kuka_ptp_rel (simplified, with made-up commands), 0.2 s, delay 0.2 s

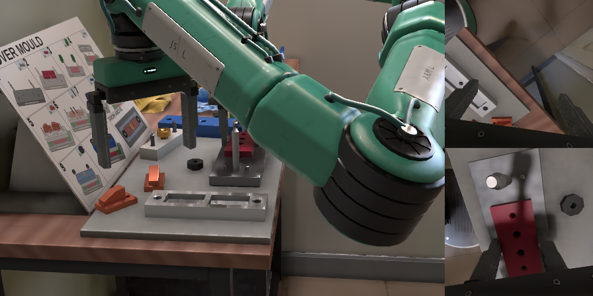R joints 100 -7 -101 97 -81 77 -5, 407 178 912, -1 0 -100, 96 28 -1, 50. L joints -22 78 46 118 91 -116 -12, 377 543 1025, 0 0 -100, 56 83 0, 110. Torso joints 579. Base. Camera -40 1187 1298, 41 -85 -34, -91 -42 -3

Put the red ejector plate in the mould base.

R: PTP_REL {A1 -0.43, A2 -0.24, A3 -0.48, A4 -0.20, A5 -0.43, A6 -0.39, A7 0.06}
R: GRIP(39.5)
